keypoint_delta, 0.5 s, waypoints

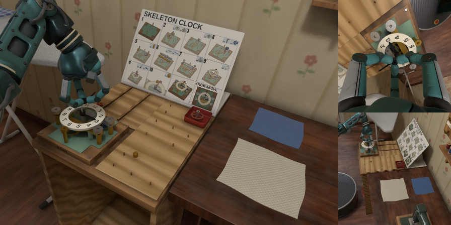R -189 387 556, 1 100 0, -100 1 -3, 12, tips 0 -14 136, 12 7 136, -12 7 136. Base. Camera 1263, 5 58 81, 100 -9 0

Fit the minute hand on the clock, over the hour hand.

R491512503487500500510499501t500502499i496497498m503497497 B500500500
